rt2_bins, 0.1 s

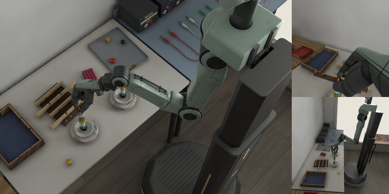R 455 359 234, -7 53 -85, 99 14 0, 7, tips 21 37 149, 21 72 150, 8 53 81, -13 50 72. Base. Camera -325 785 1726, 35 -38 -85, -71 -70 2

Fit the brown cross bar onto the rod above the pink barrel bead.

0 128 128 128 128 128 128 255 128 128 128 128 128 128 128 128 128 128 128 128 128 128 128
